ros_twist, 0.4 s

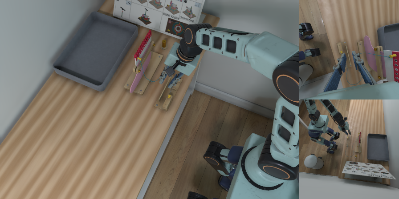R 453 -148 922, 27 11 -96, 96 5 27, 25. Base. Camera 262 346 1825, 22 -39 -89, -90 -44 -3

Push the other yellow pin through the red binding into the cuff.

twist: {linear: {x: -0.030, y: 0.007, z: -0.098}, angular: {x: -0.21, y: 0.58, z: -0.08}}
gripper: {position: 0.025}
cmd_vel: {linear: {x: 0.000, y: 0.000}, angular: {z: 0.000}}
